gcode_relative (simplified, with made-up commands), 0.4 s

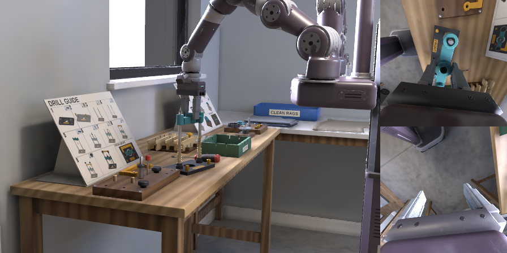R 51 -462 306, 0 0 -100, 96 -27 0, 94. L 505 55 193, 0 1 -100, 96 -27 0, 38. Base. Camera -83 1644 407, 34 -93 -15, -94 -35 2

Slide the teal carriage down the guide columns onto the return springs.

T1 G91 G1 X-0.4 Y0.1 Z0.1
T2 G91 G1 X-0.1 Y-0.1 Z-40.7 A0.0 B0.0 C0.0 S27.3
